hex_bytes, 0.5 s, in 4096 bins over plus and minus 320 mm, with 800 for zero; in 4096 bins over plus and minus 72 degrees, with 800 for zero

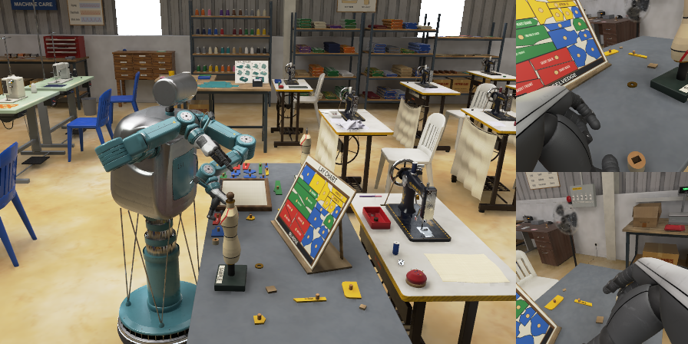R -95 496 1497, 71 70 7, 13 -3 -99, 63, tips 15 -6 125, 15 100 126, 6 44 74. L -141 781 1628, -15 83 -55, -96 1 27, 24, tips 16 -20 107, 17 -74 108, 6 -44 74. Base. Camera 854, 0 33 94, 100 -1 0

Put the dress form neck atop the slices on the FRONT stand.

80080080080080080058980080080080080080080080080080881285B80680F7F2BD58037FF80D7FD7F7810800800800800800800
